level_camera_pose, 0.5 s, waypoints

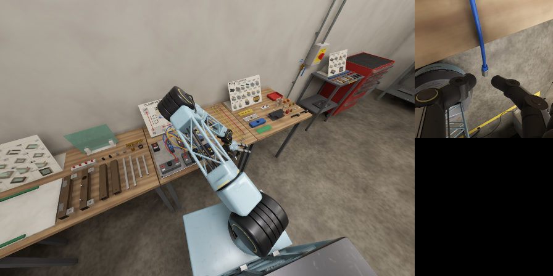R 217 955 652, 37 93 1, 92 -36 16, 24, tips 0 -25 176, 30 125 157, 0 22 178, -30 124 157. Base. Head -17 49. Camera 1836, 0 75 66, 100 0 0
R554739413537593501592464516024t500500500i500500500m500500500r500500500 B500500500 E500500

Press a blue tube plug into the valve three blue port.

R556743416542589484589463526024 E501500
